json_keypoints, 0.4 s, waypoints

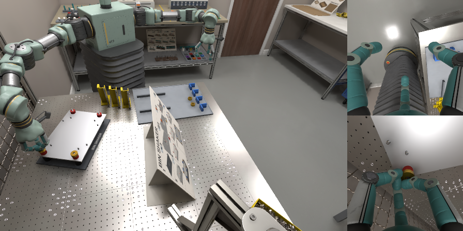R 486 -639 86, -1 0 -100, 99 -11 -1, 12, tips 0 -14 144, -10 5 133, -10 -13 137. L 485 423 180, 1 1 -100, 97 -23 0, 94, tips 0 55 146, 47 -27 147, -47 -27 147. Base. Camera 1191 -609 767, -49 53 -69, 70 72 6
{"right": {"points": [487.7, -638.5, 205.9, 470.6, -637.3, 86.1, 501.9, -640.7, 85.7], "thumb": [0.0, -13.6, 143.8], "index": [-10.1, 5.3, 133.1], "middle": [-10.2, -12.6, 136.9]}, "left": {"points": [484.6, 422.3, 299.6, 540.5, 410.3, 179.9, 429.9, 436.1, 179.4], "thumb": [0.0, 55.3, 146.5], "index": [47.3, -27.4, 146.5], "middle": [-47.1, -27.3, 146.7]}, "base": [0.0, 0.0, 0.000]}

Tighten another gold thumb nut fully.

{"right": {"points": [491.1, -637.3, 207.4, 480.4, -638.1, 87.4, 500.4, -639.1, 87.3], "thumb": [0.0, -4.5, 138.8], "index": [-1.2, 3.4, 136.8], "middle": [0.1, -5.1, 134.4]}, "left": {"points": [486.5, 422.9, 298.5, 542.0, 410.9, 178.6, 431.7, 436.7, 178.4], "index": [47.9, -27.8, 146.5], "middle": [-46.8, -27.4, 145.9]}, "base": [-0.1, 0.0, 0.000]}
